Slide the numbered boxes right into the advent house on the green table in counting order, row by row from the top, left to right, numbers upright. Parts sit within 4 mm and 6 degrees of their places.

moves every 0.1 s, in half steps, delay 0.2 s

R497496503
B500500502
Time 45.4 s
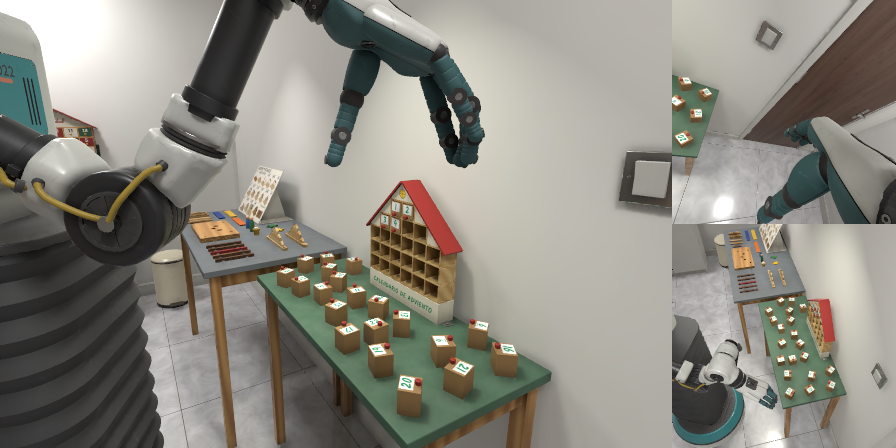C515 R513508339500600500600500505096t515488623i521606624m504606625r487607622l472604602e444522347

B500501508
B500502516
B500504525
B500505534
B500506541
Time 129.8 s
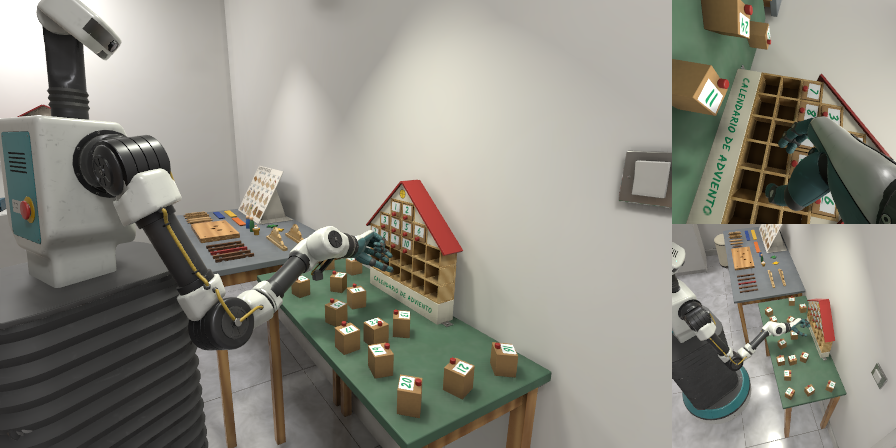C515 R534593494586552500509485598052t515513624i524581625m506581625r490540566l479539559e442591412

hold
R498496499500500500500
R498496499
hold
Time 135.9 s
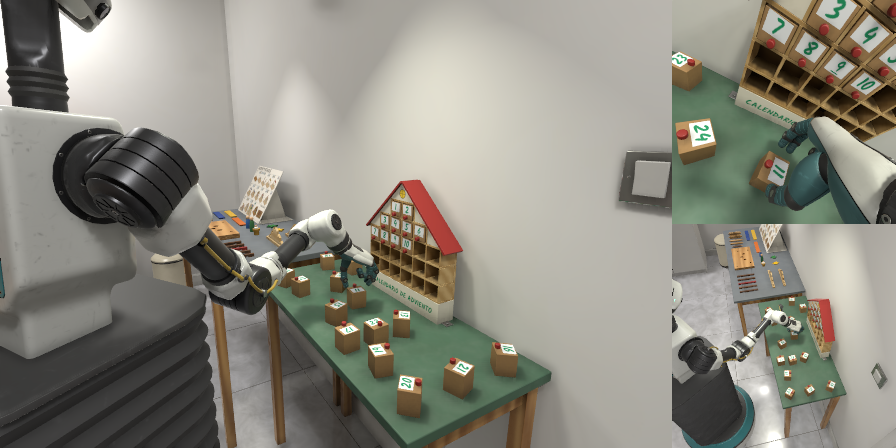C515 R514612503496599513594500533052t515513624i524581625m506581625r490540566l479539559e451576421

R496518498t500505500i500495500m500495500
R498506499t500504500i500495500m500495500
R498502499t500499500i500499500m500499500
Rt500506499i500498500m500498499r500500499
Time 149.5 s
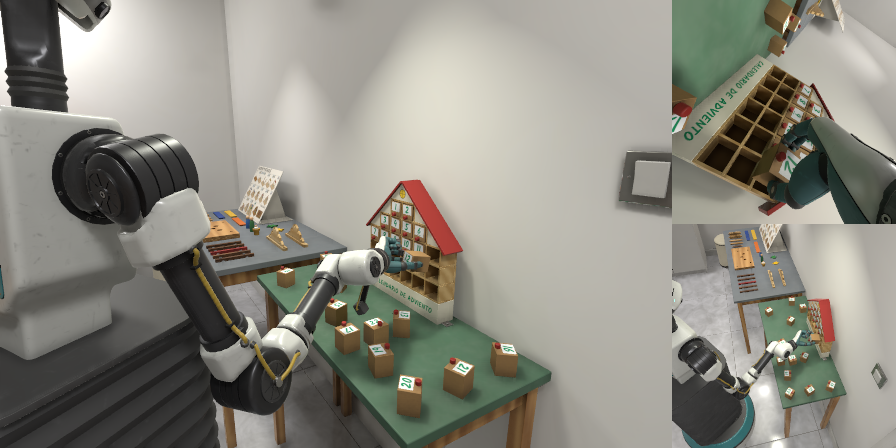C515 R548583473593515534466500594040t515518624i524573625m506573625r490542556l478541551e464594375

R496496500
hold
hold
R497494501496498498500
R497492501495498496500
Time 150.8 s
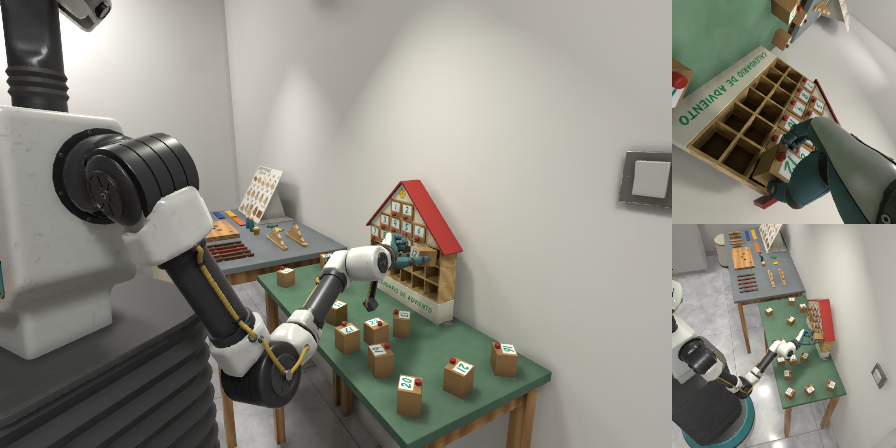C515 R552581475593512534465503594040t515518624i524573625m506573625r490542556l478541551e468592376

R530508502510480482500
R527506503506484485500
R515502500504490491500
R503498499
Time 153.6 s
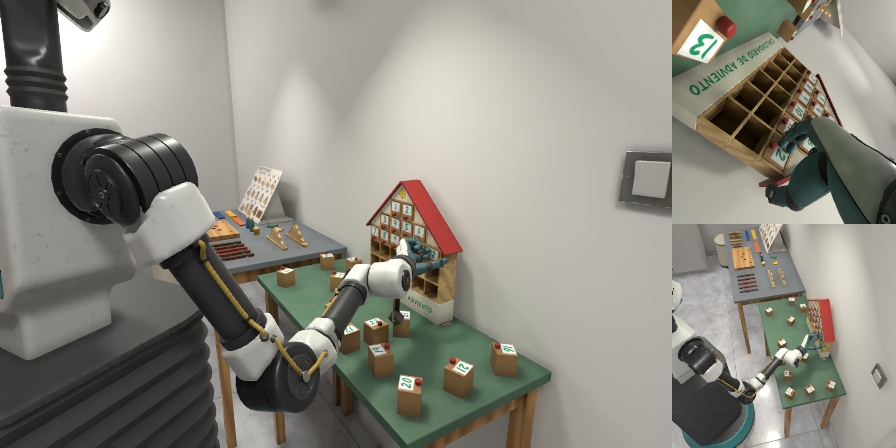C515 R561581471592498540460503592052t515513624i524580625m506580625r490541566l478539559e476590370

R469498487
R459500483499500502500
R465514470495496517500
R477532458492492536500
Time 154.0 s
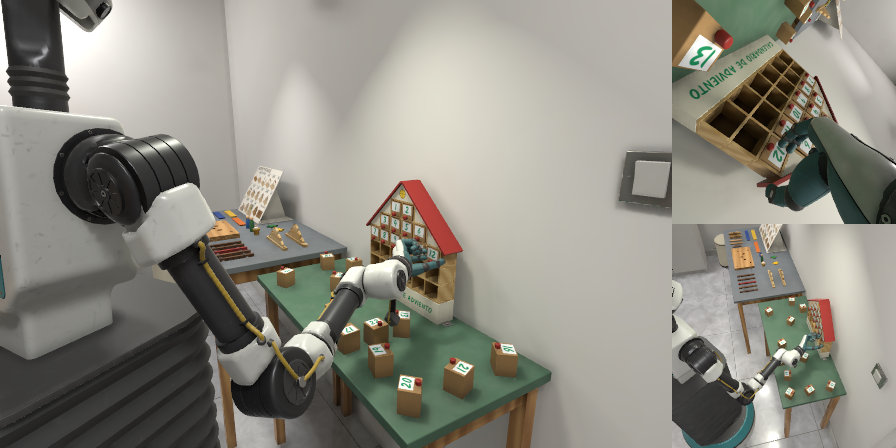C515 R557581470592499540460503592053t515513624i524581626m506581625r490541566l478539559e474591368

R492550447491490548500
R501560442491490553500
R506562440492488555500
R505558437493488558500
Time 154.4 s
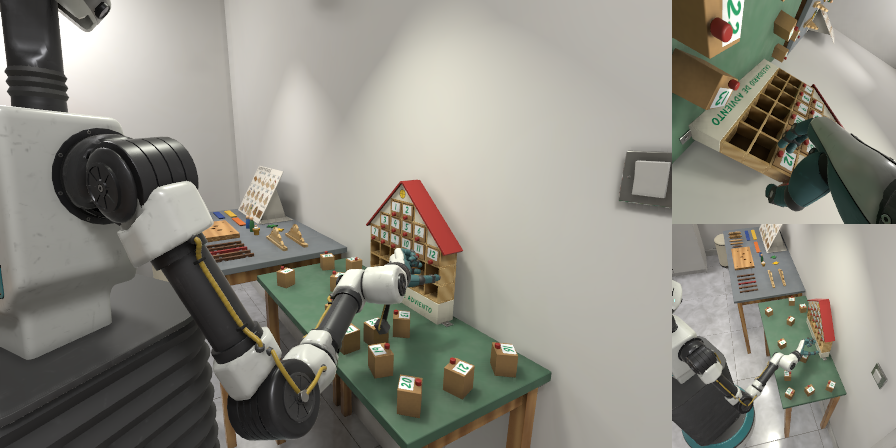C515 R554590461587522544456497590053t515513624i524581626m506581625r490541566l478539559e476590357

R504542439495492559500
R503526442496496557500
R502512449491498557500
R502504453489500556500
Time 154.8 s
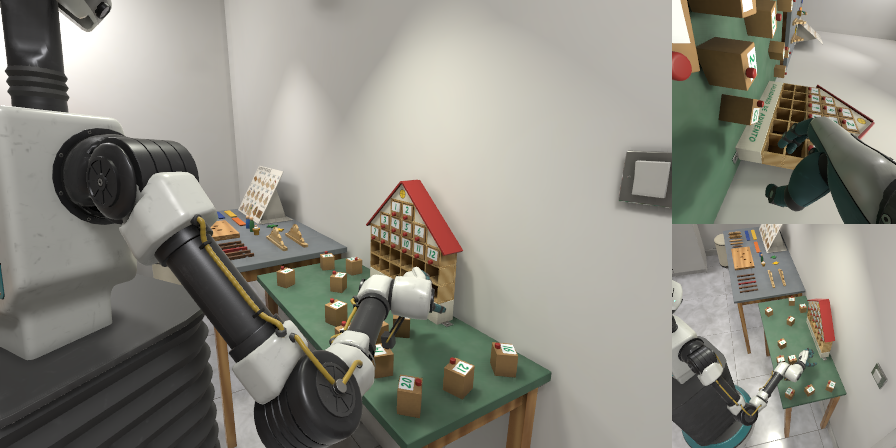C515 R554602448567557547454481587053t515513624i524581626m506581625r490541566l478539559e492574338

R502496460485502557500
R500494463485504557500
R498490462485504557500
R497488460488506554500
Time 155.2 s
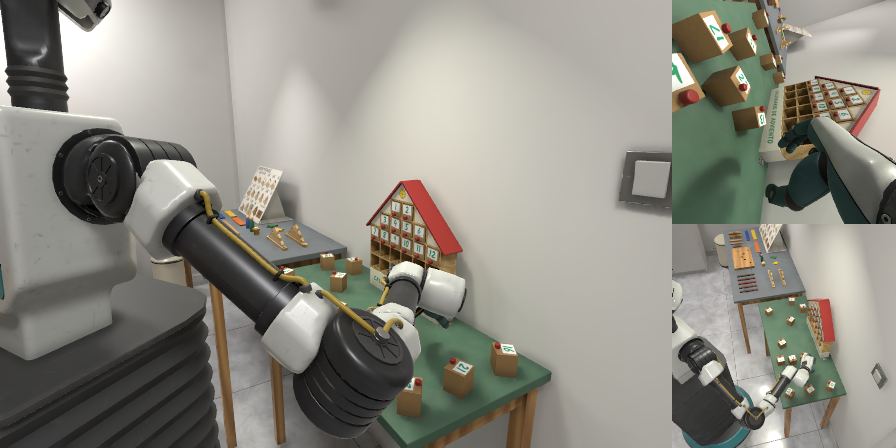C515 R554604440544579542462474589053t515513624i524581626m506581625r490541566l478539559e501561332

R496486459489506547500
R494486463491506542500
R493488475495504526500
hold
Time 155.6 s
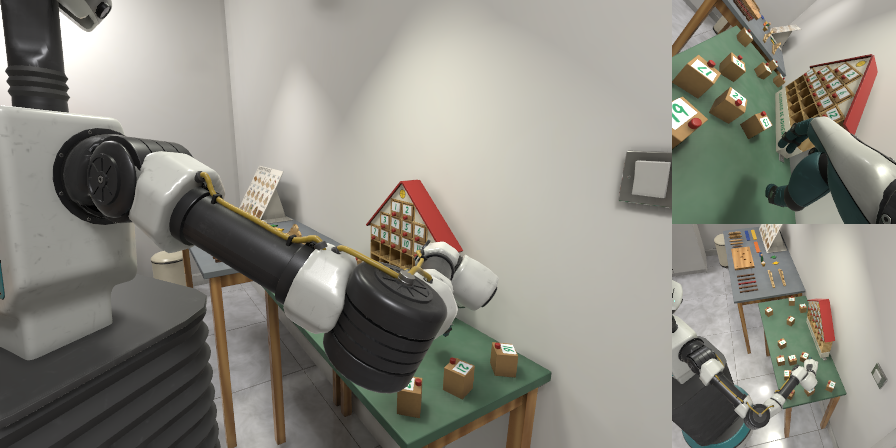C515 R553603432516593534476471592053t515513624i524581626m506581625r490541566l478539559e508547331

R496496498499500502500
hold
hold
hold
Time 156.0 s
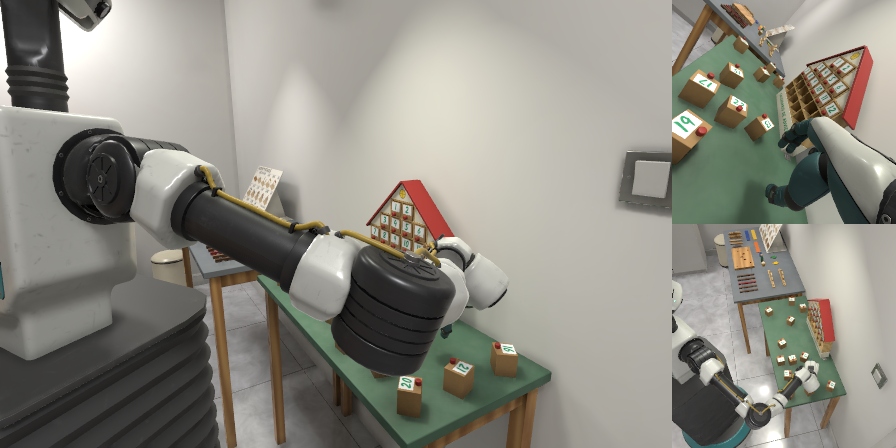C515 R552602430509594532479470593053t515513624i524581626m506581625r490541566l478539559e510542331

B500499504
B499496516
B498491533
B498486550
B498482561
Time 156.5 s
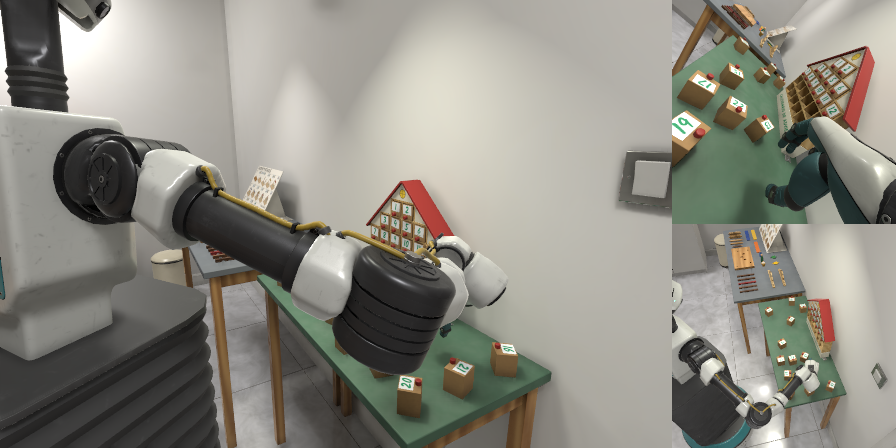C515 R552602432508594532478470593053t515513624i524581626m506581625r490541566l478539559e511543332

B498480568
B498481568
B498483565
B498485555
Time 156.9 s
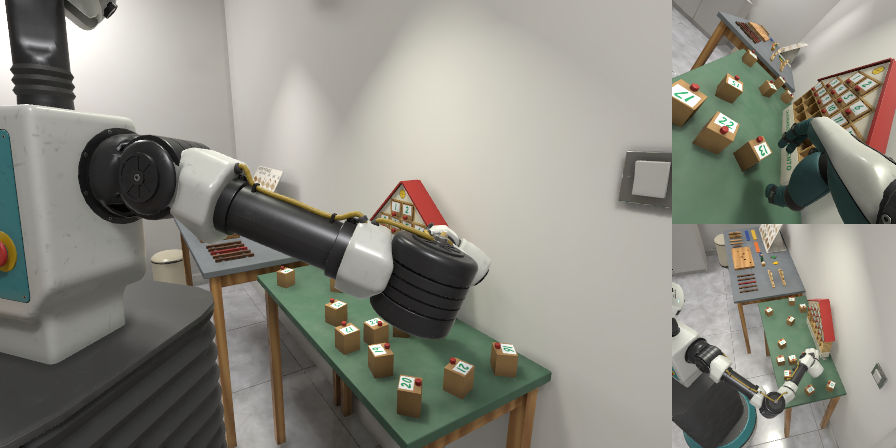C515 R547603454503594533463470588053t515513624i524581626m506581625r490541566l478539559e523543348

B498489541
B499493524
hold
hold
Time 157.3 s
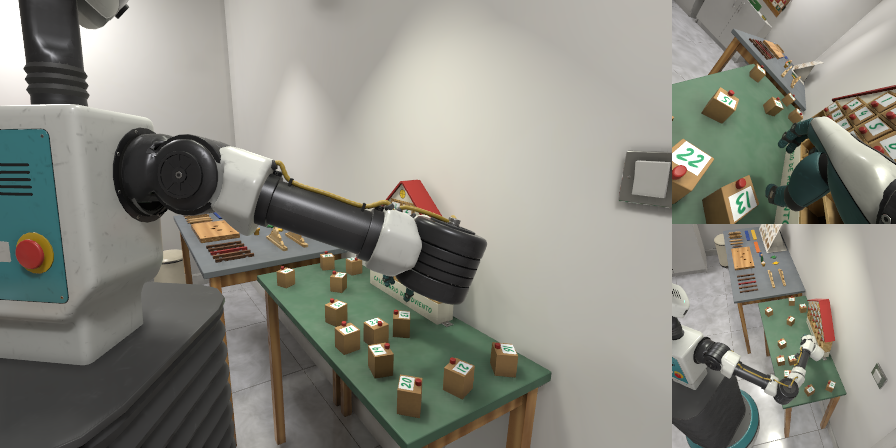C515 R538603474497594533449470581053t515513624i524581626m506581625r490541566l478539559e531543366

hold
hold
hold
R500496492496504510500
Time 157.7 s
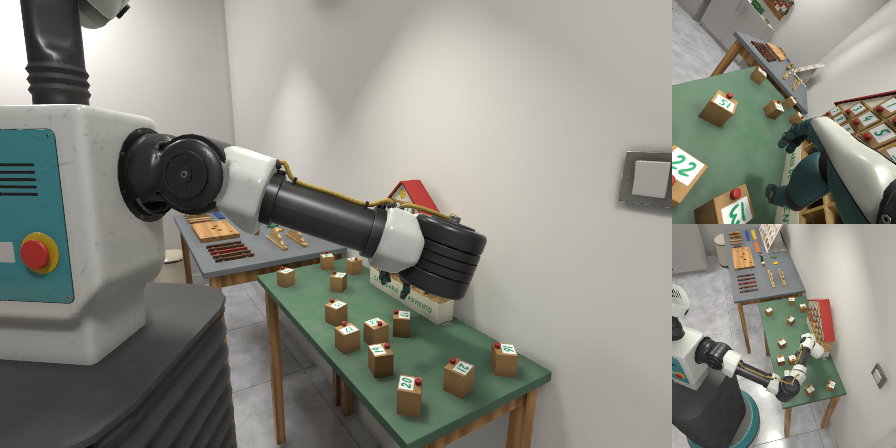C515 R537602475497594533448470580053t515513624i524581626m506581625r490541566l478539559e532543367

R502494483488510522500
R503492473481516532500
R503494465476522540500
R503496462474526545500
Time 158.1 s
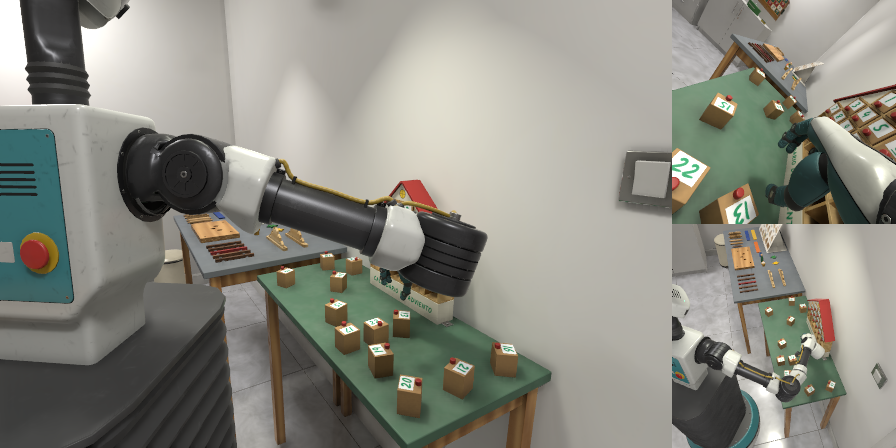C515 R537602474492595530452470582053t515513624i524581626m506581625r490541566l478539559e532541367

R503500462473528543500
R505504469470532540500
R506506473470534538500
R512512481470540535500
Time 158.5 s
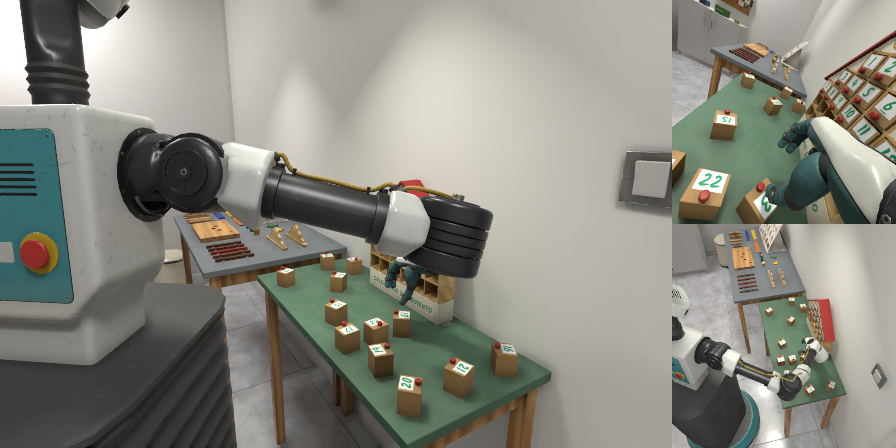C515 R537602466466593516477475594053t515513624i524581626m506581625r490541566l478539559e534534367

R517516488471542528500
R515518495474540519500
R514516500482532510500
R506508500490520505500
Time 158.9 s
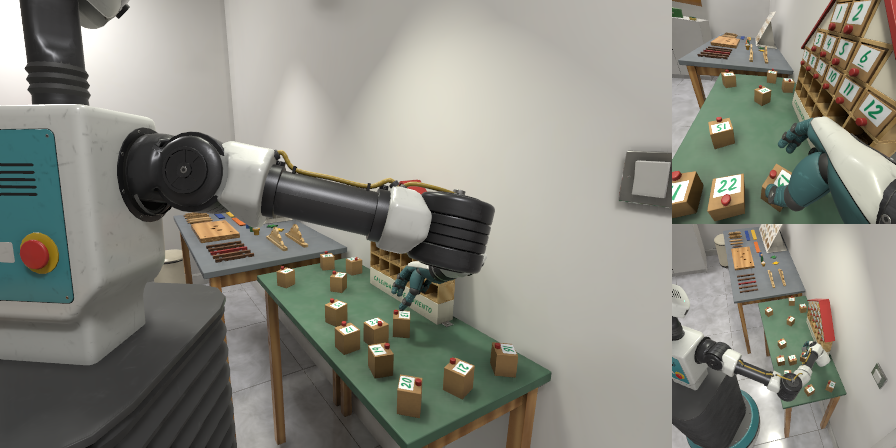C515 R539605463451587510504491599053t515513624i524581626m506581625r490541566l478539559e534535366

hold
hold
hold
R494518497
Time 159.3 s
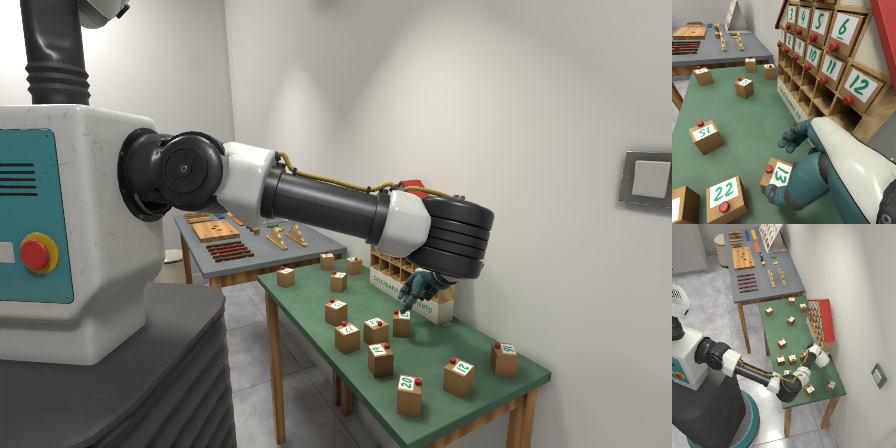C515 R541607463448585510520500598053t515513624i524581626m506581625r490541566l478539559e534536366

R491538497500498500500
R491552497
R496544499t500505500i500494499m500495500
R497532500
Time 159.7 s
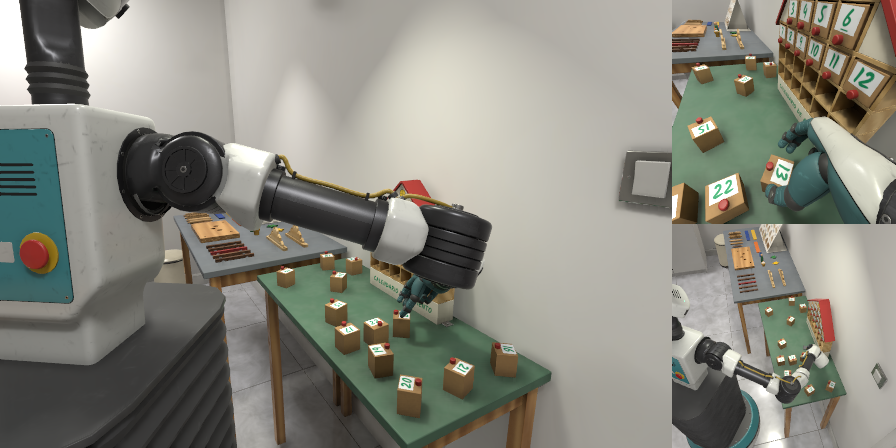C515 R541611462448585510519500598053t515513624i524581626m506581625r490541566l478539559e532541365

R497518500t500505500i500495500m500495500
Rt500504500i500495500m500495500
R499500499t500499500i500501500m500495500
Rt500505499i500498499m500497499r500500499
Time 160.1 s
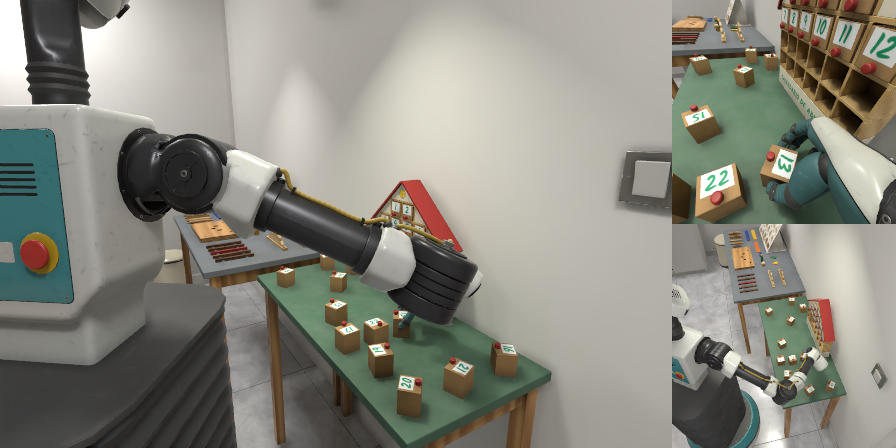C515 R540619463448585510519500598044t515516624i524576625m506576625r490541566l478539559e529551366

R499494499t500513498i499495499m500496498r500500497l501500498
R499484499t501519497i499492499m500494498
R496470499501498499500m499493498r500500497l501501497
R485448505505484489500t501517497i499491499m499491498r500500497
